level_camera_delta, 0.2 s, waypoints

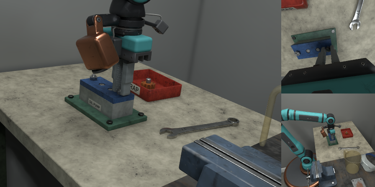R -13 262 720, 1 100 0, 70 0 -71, 16. Camera 339, 4 35 94, 99 -11 0

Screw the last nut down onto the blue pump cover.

R500501500500486501511
